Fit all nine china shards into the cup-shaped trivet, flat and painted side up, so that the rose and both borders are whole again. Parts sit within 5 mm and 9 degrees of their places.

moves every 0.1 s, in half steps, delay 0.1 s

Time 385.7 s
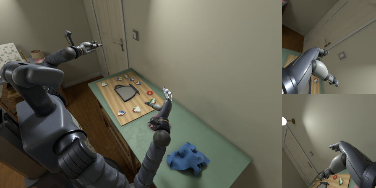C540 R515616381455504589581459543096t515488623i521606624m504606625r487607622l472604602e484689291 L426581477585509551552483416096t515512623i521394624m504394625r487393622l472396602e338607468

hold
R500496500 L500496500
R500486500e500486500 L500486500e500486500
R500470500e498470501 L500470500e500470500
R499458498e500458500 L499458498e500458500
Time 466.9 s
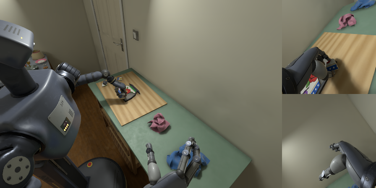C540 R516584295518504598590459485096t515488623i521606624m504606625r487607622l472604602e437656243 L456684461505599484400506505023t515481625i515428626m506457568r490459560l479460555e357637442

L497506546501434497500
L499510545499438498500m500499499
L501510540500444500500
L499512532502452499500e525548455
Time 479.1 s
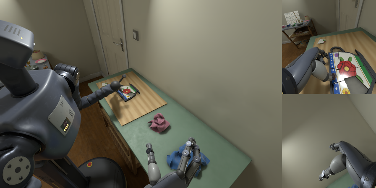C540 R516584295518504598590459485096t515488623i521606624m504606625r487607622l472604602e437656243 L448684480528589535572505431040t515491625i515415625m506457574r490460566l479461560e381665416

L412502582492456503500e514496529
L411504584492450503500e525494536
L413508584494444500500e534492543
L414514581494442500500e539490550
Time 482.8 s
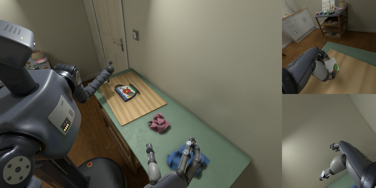C540 R516584295518504598590459485096t515488623i521606624m504606625r487607622l472604602e437656243 L408685517503594534599500490031t515486624i515423625m506456568r490459560l478460554e389660433

L534498477499564498500e437498465
L534500477499566498500e436492469
L534500477499566498500e438486473
L533498478499566498500e439480477
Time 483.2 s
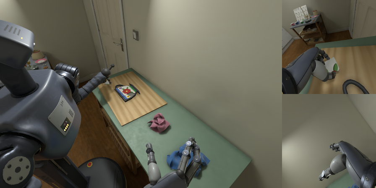C540 R516584295518504598590459485096t515488623i521606624m504606625r487607622l472604602e437656243 L416684512519594528584500445031t515486624i515423625m506456568r490459560l478460554e375659426

L534498477499564498500e440476485
L535500479499564498500e442470493
L536500481499566498500e445464500
L536498481499566498500e448458510
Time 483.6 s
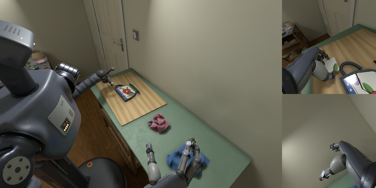C540 R516584295518504598590459485096t515488623i521606624m504606625r487607622l472604602e437656243 L425684506531594513543499410031t515486624i515423625m506456568r490459560l478460554e363654423

L538498480499566498500
L538498480497566499500t502495500m500500499
L538498482497566499500
L538500482499566498500
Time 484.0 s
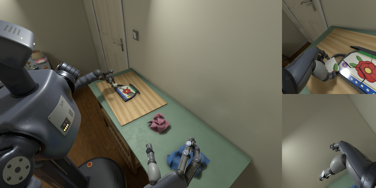C540 R516584295518504598590459485096t515488623i521606624m504606625r487607622l472604602e437656243 L433684501534594496495497400031t516486624i515423625m506456568r490459560l478460554e353645427

L538500482500564500500e491460541
L540500480498564501500e510482535
L542498481498566501500e520488538
L542498481500566500500t499495500i500505500e524480549
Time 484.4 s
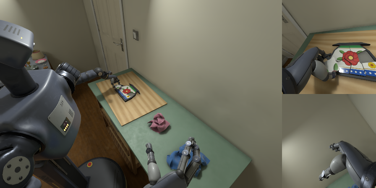C540 R515584295518504598590459485096t515488623i521606624m504606625r487607622l472604602e437656243 L442684496528594480449496414031t517486624i515423625m506456567r490459560l478460554e351637436

L541500479500566500500e527476554
L541500477498566501500
L543498477498566501500
L544498476500566500500
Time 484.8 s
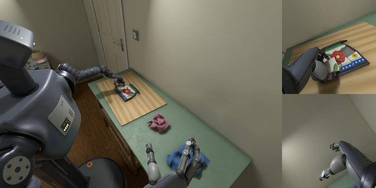C540 R515584295518504598590459485096t515488623i521606624m504606625r487607622l472604602e437656243 L450684491514594469414495448031t516486625i515423626m506456567r490459560l478460554e357632447

L543498477500566500500
L543498477498566501500
L544500474498566501500
L544502474500566500500
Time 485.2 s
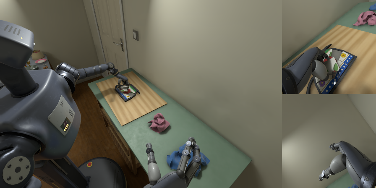C540 R516584295518504598590459485096t515488623i521606624m504606625r487607622l472604602e437656243 L459684486497594465400495495031t516486625i515423626m506456567r490459560l478460554e370630457

L542504475500566500500
L541506473500566500500
L539506473502560499500
L524504485502538499500
